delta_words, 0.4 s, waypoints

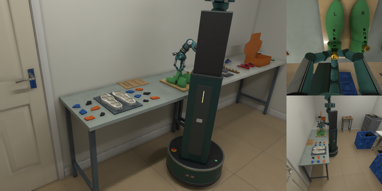R 346 611 1920, 1 100 -1, 99 -1 12, 15, tips 0 -15 152, 15 9 152, -13 7 152. Base. Camera 776, 1 42 91, 100 -3 0

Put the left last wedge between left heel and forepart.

R down 11 tipaway 0 close 15t500522487i473483480m526483481 B500500500
